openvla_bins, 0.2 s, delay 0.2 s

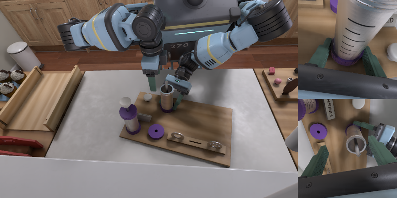R 23 -71 614, 12 62 77, 17 -78 60, 78. L 83 24 752, -44 90 -3, -81 -39 43, 58. Base. Camera 628, -9 -63 -77

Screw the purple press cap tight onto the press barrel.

134 169 139 127 124 124 180 128 128 128 128 128 128 101 128 128 128
